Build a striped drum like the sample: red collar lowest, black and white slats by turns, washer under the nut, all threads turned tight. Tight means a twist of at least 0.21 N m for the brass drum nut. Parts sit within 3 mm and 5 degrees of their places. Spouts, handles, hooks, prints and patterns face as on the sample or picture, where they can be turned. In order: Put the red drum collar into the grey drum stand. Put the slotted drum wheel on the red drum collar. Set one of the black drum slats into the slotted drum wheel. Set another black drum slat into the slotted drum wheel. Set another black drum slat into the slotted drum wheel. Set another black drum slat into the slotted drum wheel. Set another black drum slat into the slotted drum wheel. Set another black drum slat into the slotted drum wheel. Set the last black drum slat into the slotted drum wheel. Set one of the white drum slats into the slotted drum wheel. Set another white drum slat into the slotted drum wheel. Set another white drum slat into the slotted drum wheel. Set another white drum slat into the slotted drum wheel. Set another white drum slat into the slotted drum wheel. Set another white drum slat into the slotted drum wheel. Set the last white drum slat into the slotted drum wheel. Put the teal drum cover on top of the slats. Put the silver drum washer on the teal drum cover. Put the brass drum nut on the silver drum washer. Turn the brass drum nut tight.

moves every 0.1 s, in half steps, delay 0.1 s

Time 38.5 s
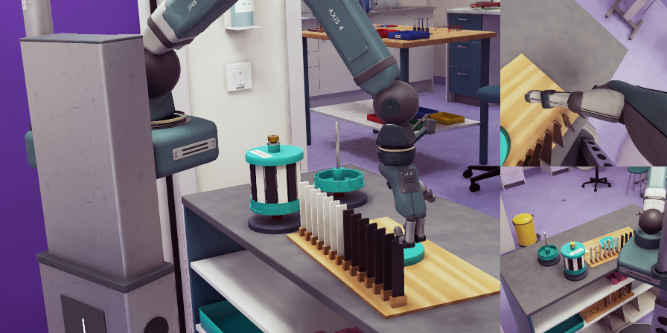C514 R559616575481580557526560424039t595510597i523563594m504565599e508487588

Rt491483504
Rt490490505
Rt488494508
Rt487505511
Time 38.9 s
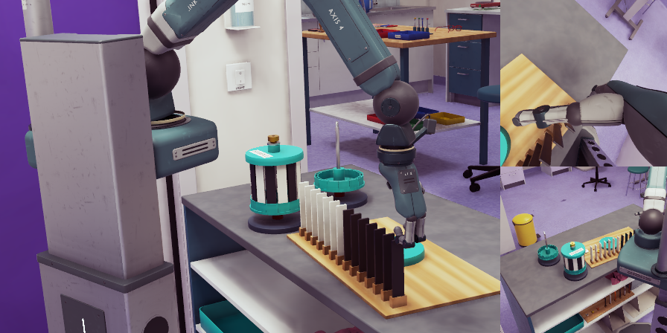C514 R559616575481580557526560424059t585491601i523563594m504565599e508487588

Rt486508511
Rt485522512
Rt482531512
Rt481523511
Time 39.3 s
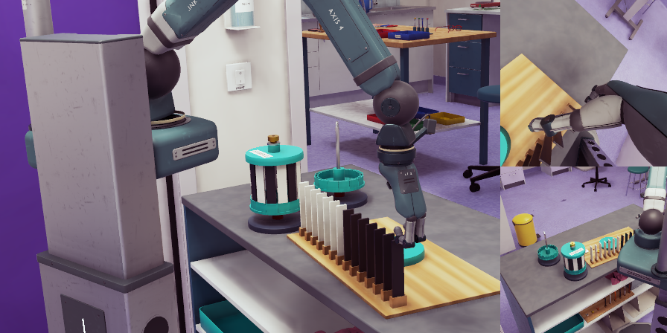C514 R559616575481580557526560424051t570498613i523563594m504565599e508487588

Rt479517508
Rt480509505
Rt481505503
Rt481500503
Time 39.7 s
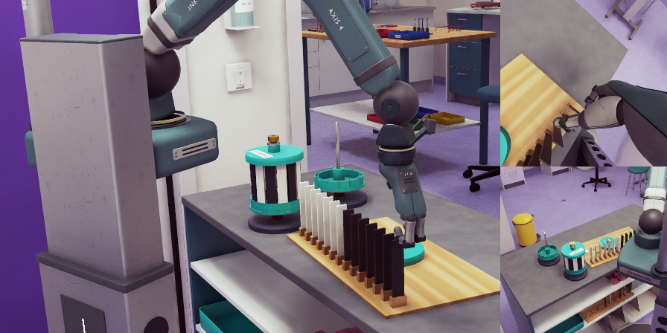C514 R559616575481580557526560424024t543525626i523563594m504565599e508487588

Rt479501502
Rt479504500
Rt486506499
Rt493506498
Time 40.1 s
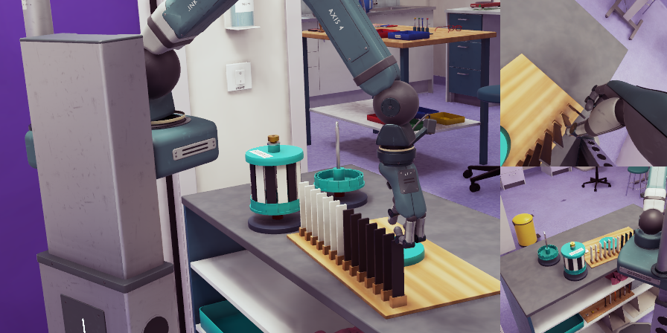C514 R559616575481580557526560424021t518528628i523563594m504565599e508487588

Rt498506498
Rt500507498
hold
hold
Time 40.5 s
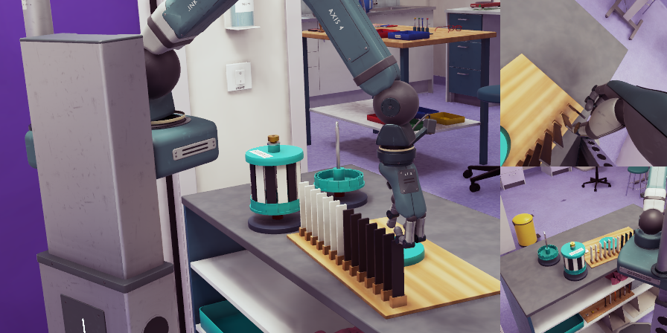C514 R559616575481580557526560424014t514535625i523563594m504565599e508487588

Rt501502499
Rt501500500
R501510497
R502522495t500500499
R503534497t501500500
R500540500
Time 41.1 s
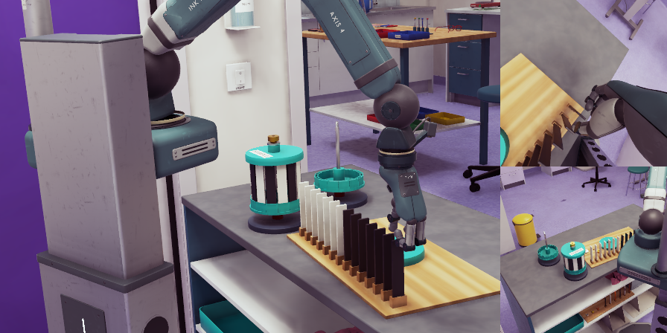C514 R559618574481580557526560424012t515537625i523563594m504565599e509489588

R497540503500498500500t501501500
R498532505t501500500
R500520504
hold
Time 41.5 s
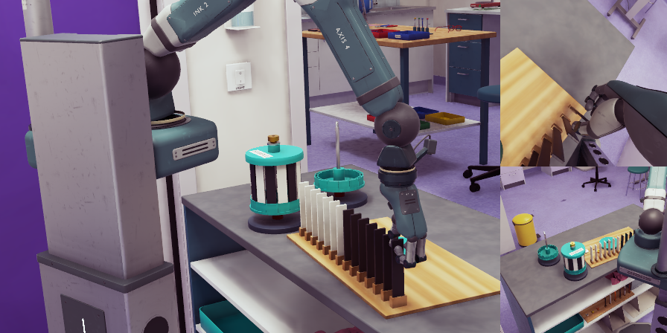C514 R559626575480580557527560425011t517538624i523563594m504565599e513494586

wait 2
Rt500498500i500498501m500498501
Rt500497500
Rt502507499
Rt502507499i500498501m500498501
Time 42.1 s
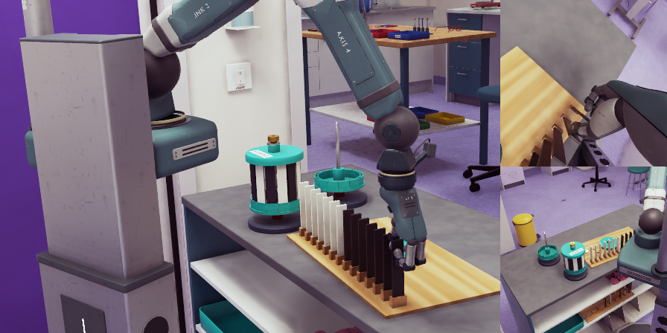C514 R559627575480580557527560425012t517536624i523562595m504563600e513494586

Rm500498501
Rt499504499i500498501
Rt498502499i500498501m500498501
Rt498502499m500498501
Ri500498501
Rt499502499m500498501
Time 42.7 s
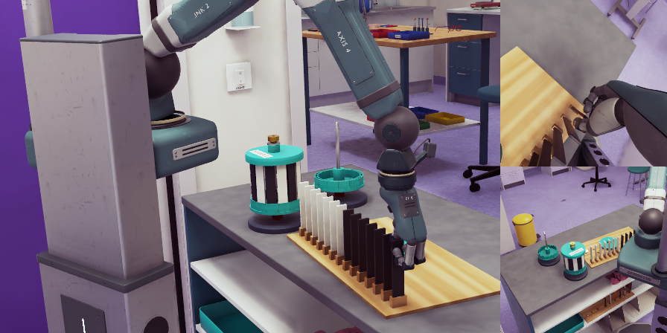C514 R559627575480580557527560425000t517545623i523559597m504560602e513494586

Rt500503499i500498501m500498501
Rt500503499
Rt501505498i499498500m500498501
Rt501506497i499498500
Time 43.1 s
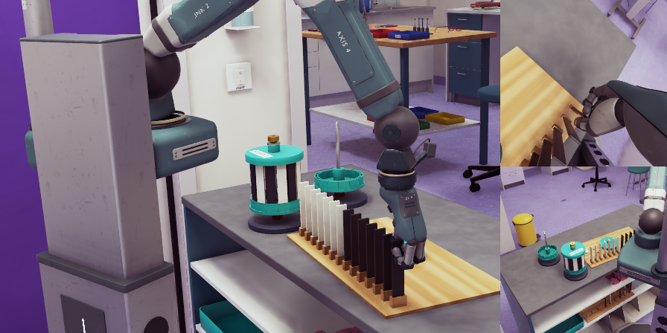C514 R559627575480580557527560425000t516546622i523557598m504559603e513494586

Rt501508497
Rt501508497i500498500
hold
Rt502506498
R498498501
R498490501
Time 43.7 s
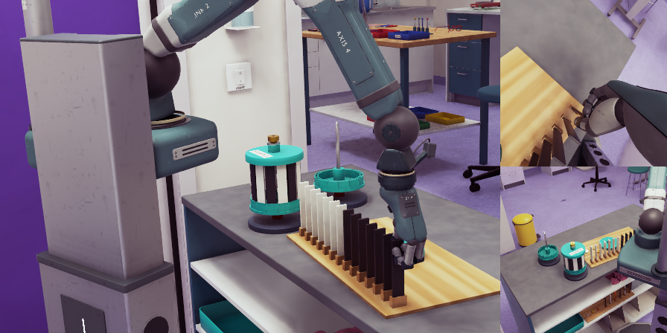C514 R559627575480580557527560425000t517546622i522556598m504558603e513494586

R500478500
R506464500
R513456501
R529458502501504502500
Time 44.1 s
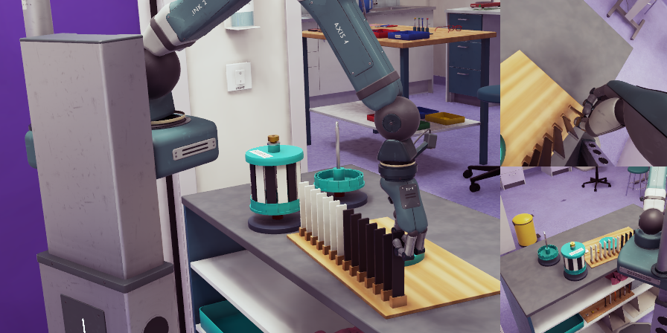C514 R559622575480580557527560425000t517546622i522556598m504558603e511491587

R540468509t500506498
R538478539
R527484578
R514486612499498498500t499506497
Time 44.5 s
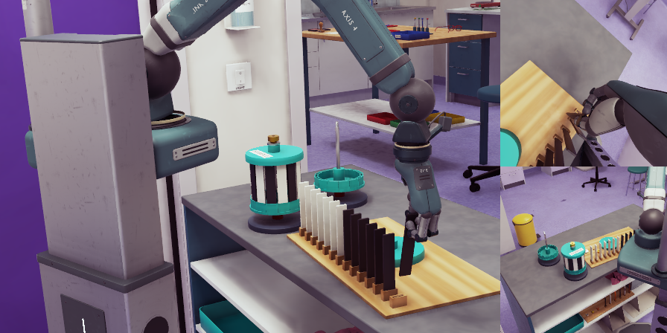C514 R566616580481580557525560424000t517546622i522556599m504558603e511490590

R507490629500496500500
R503492635500494500500
R501494636500492500500
R499494635500490500500
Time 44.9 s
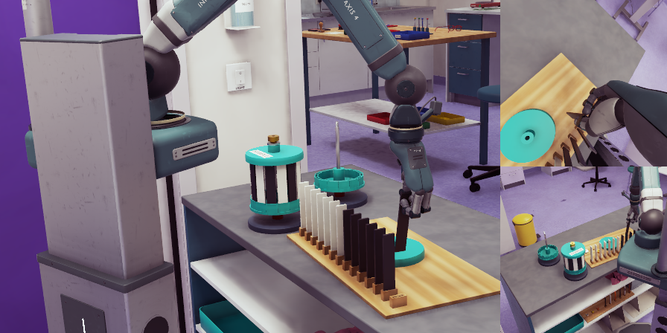C514 R568614607479580556528560425000t517547622i522556598m504558603e512486604

R497494636500490500500
R495496636500490500500
R496496638500490500500
R495496636500492500500
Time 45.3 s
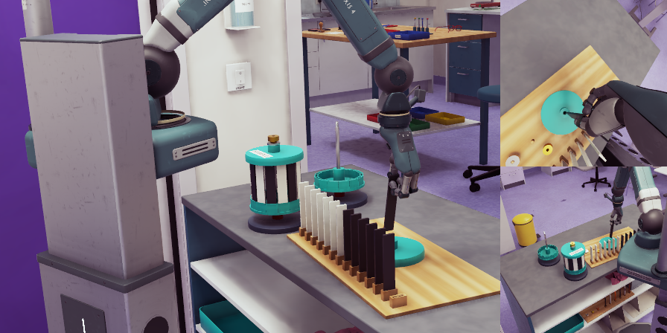C514 R567613635475580555533560427000t517547622i522556598m504558603e511485619

R495496636500492500500
R495496636500492500500
R495494636500492500500
R495494636500494500500
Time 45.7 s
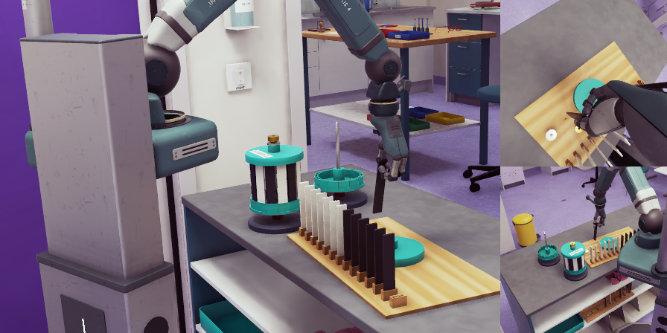C514 R566612663472580553538560430000t517547622i522556598m504558603e510486633

R495494636500494500500
R495494636
R492494635
R492494635502498499500
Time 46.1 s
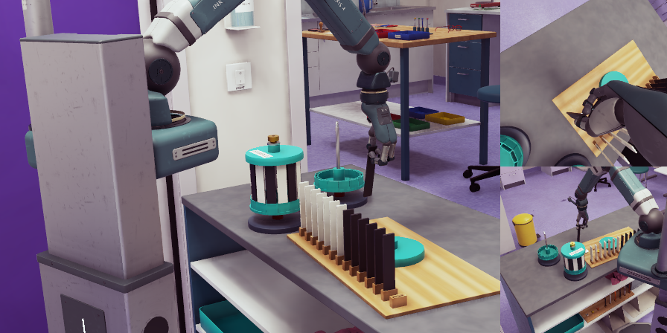C514 R565611691469580552540560431000t517547622i522556598m504558603e509491648

R492492633
R487488626
R483488615
R482492585500498500500
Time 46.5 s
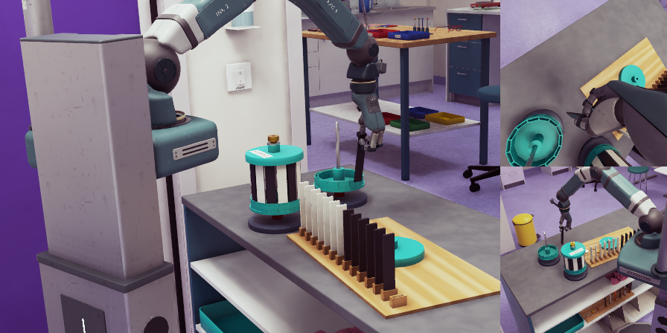C514 R562609718469580552540560431000t517547622i522556598m504558603e507499661

R486498554500496500500
R492500524
R496500508
hold
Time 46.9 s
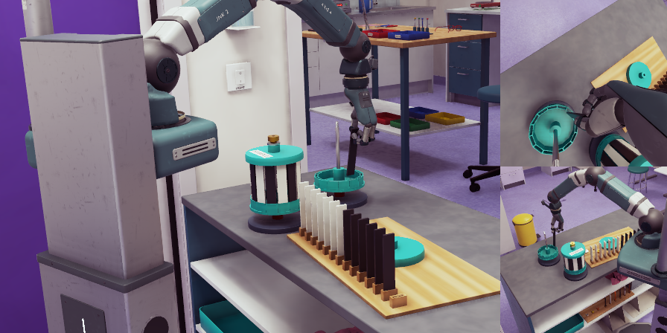C514 R560608729468580551542560432000t517547622i522556598m504558603e505504667

hold
R506506493
R511510490
R510510492
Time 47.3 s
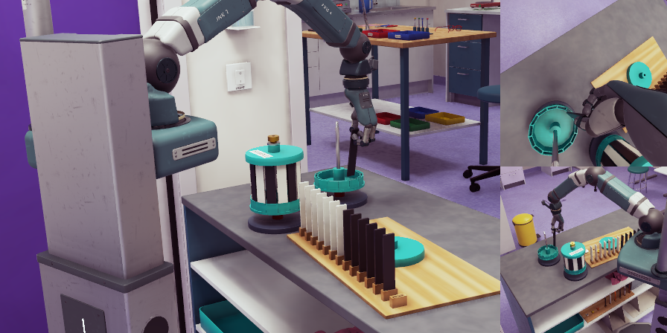C514 R560609728468580551542560432000t517547622i522556598m504558603e505504667

R505508496
R502508499
R500512500
R498514505
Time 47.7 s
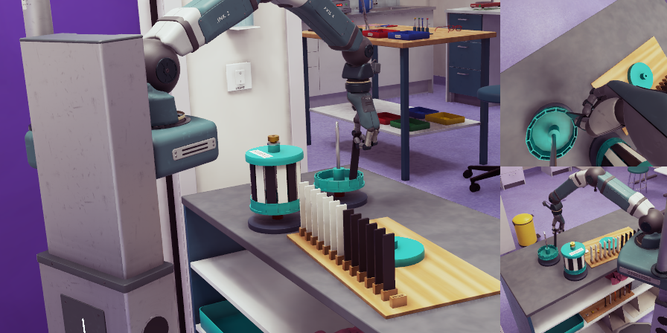C514 R561611727468580551542560432000t517547622i522556598m504558603e506506667

R493512509
R487510516
R483510517
R488514513
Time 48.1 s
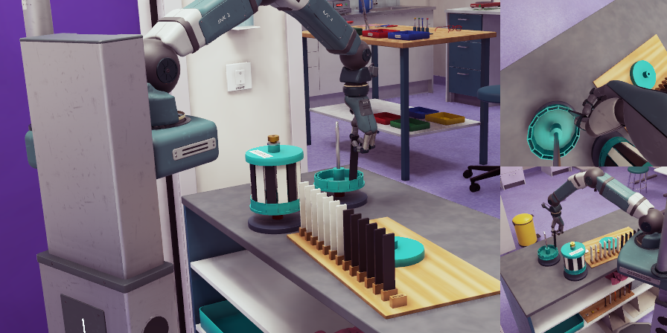C514 R559614729468580551542560432000t517547622i522555598m504558603e506507668

R494516507500502500500t501506498
R493510498502514499500
R487502494502530499500
R473498491500552500500t500506497
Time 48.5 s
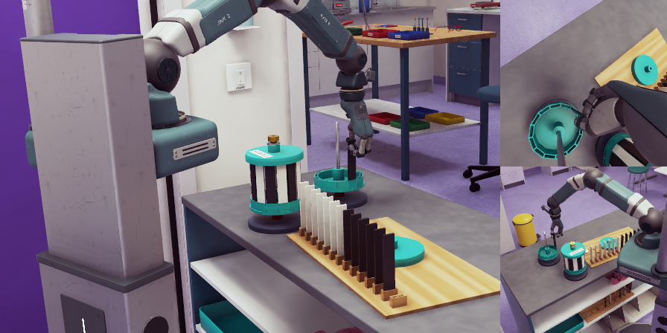C514 R558616730472580553537560430000t517546622i522555598m504558603e505508669

R462500489500572500500i500499500
R457500493500580500500t499505498
R458500496500578500500
R467500502500562500500
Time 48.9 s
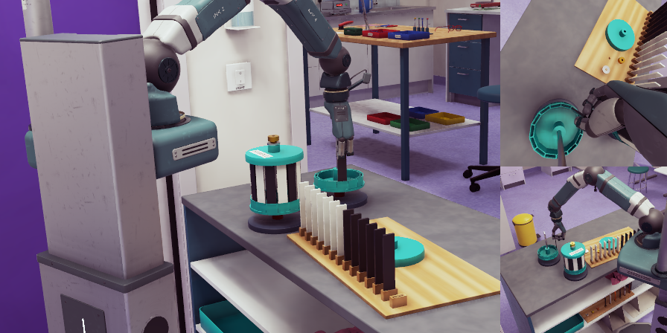C514 R551616729501580560499560420000t517546622i522555598m504558603e501502669

R478500504500542500500
R490500502498520501500
hold
R502500499500502500500
